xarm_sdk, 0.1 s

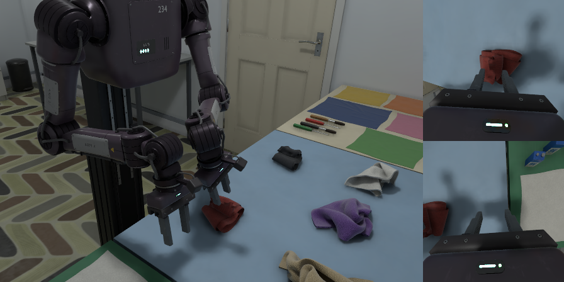R 412 -225 862, 21 -6 -98, -1 -100 6, 51. L 404 -33 865, 6 31 -95, 0 -95 -31, 38. Base. Camera 852 -688 1425, -53 72 -45, 80 60 2
right.set_servo_cartesian([411.8, -224.8, 862.3, 176.8, -11.9, 0.0])
right.set_gripper_position(391)
left.set_servo_cartesian([404.4, -33.0, 865.0, -162.2, -3.2, -0.9])
left.set_gripper_position(297)
base.move(0.0, 0.0, 0.0)

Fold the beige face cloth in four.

right.set_servo_cartesian([412.1, -225.4, 862.0, 176.8, -11.9, 0.0])
left.set_servo_cartesian([412.2, -20.7, 870.5, -166.0, -5.4, -1.1])
left.set_gripper_position(327)
base.move(-0.1, 0.2, 0.0)
